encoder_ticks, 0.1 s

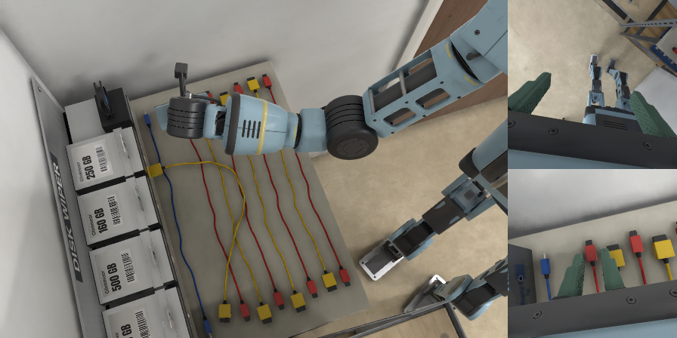R joints 40 14 41 66 -45 -86 66, 376 -674 44, -22 -54 -81, -93 38 0, 24. L joints 111 50 -74 129 114 -104 83, 293 199 385, 0 0 -100, 0 -100 0, 110. Torso joints 519. Camera 599 -167 1030, -23 -27 -93, -75 66 0
2506,2209,2518,2804,1534,1070,2801,24,3310,2619,1203,3513,3347,864,2991,110,519

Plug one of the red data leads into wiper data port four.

2506,2211,2518,2796,1536,1076,2804,24,3310,2619,1203,3513,3347,864,2992,110,519
